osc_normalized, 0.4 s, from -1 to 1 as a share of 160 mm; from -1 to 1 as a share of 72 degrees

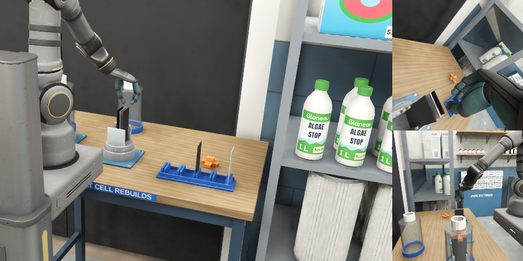R 405 -74 215, 3 -7 -100, 39 -92 7, 15, tips 13 26 104, 18 54 106, 3 54 106. Base. Camera -861 -577 657, 91 19 -37, 24 -97 8

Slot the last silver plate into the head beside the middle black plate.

[-0.078, -0.568, -0.027, 0.016, 0.004, -0.085, 0.65, 0.000, 0.000, 0.000, 0.000, 0.000, 0.000, 0.000, 0.000, 0.000, 0.000, 0.000, 0.000]
